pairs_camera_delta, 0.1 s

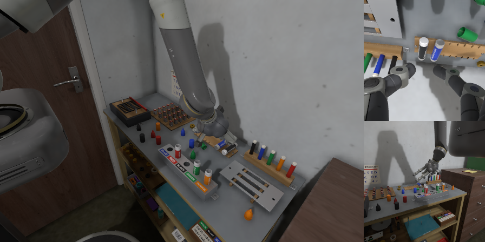R 163 68 730, 42 46 78, -70 -38 61, 30, tips 0 -28 176, 30 123 158, 0 26 178, -30 124 157. Base. Camera 584, 2 -83 -55

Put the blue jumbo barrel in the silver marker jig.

position x=+10 y=-3 z=+18 rotation rx=-4.9 ry=-1.2 rz=+4.3 grip=-1 thumb thumb_x=+0 thumb_y=+1 thumb_z=+0 index index_x=+0 index_y=+2 index_z=-1 middle middle_x=+0 middle_y=+0 middle_z=+0 ring ring_x=+0 ring_y=+0 ring_z=+0 | base forward=+0 left=+0 turn_left=+0.0
